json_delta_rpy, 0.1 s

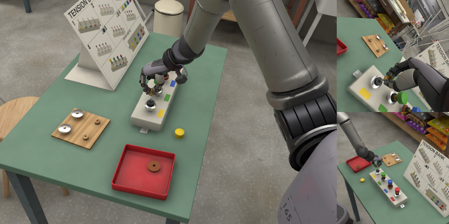R 329 -489 126, 0 0 -100, 94 -34 0, 7, tips 13 28 104, 20 48 105, 6 47 105, -8 36 47. Base. Camera 399 200 724, -13 -70 -70, -99 9 10

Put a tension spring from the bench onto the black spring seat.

{"arm": {"position": {"x": -0.1, "y": 0.2, "z": -6.4}, "grip": 0.00}}
